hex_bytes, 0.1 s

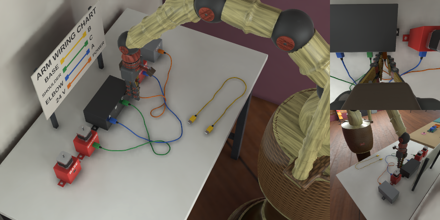R -137 1462 1182, 1 100 0, 42 -1 91, 11. Base. Camera 2338, -1 80 60, 100 1 0

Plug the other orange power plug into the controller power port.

81D8067F7800800800FFF800800800
